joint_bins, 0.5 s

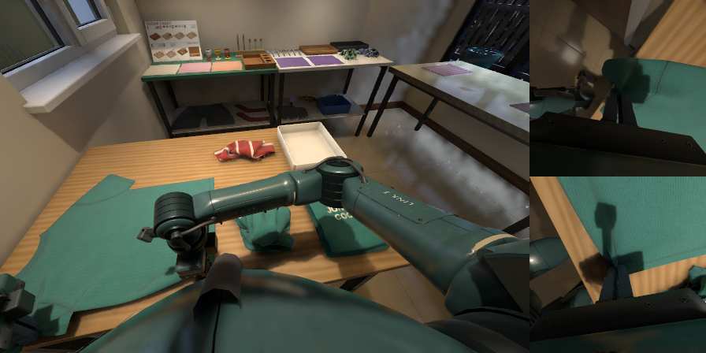R joints 66 -2 -90 99 -114 94 11, 298 100 838, 0 0 -100, 100 -1 0, 5. L joints 97 105 -120 135 70 -84 -35, 220 416 852, -10 11 -99, 92 39 -5, 5. Torso joints 383. Base. Head -10 46. Camera 109 -14 1312, 68 -12 -72, -17 -99 0

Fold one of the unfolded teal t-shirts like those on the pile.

120 124 125 147 122 136 149 15 117 149 130 145 116 123 116 15 128 128 128 128 128 128
